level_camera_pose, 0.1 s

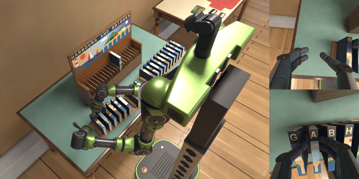R -242 1362 804, 3 100 9, 72 -8 69, 28, tips 0 -23 145, 12 22 147, -12 23 146. L -333 1298 616, -39 87 32, 63 0 77, 30, tips 0 24 145, 12 -23 147, -12 -23 147. Base. Camera 1480, 0 80 60, 100 0 0
R440840451503600509572492569028t500500500i500500500m500500500 L417825404461587532563500577030t500500500i500500500m500500500 B500500500

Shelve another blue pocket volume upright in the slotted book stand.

R440844451507600504572492569005t500509500i500496500m500491500 L417825404461586532563500577030
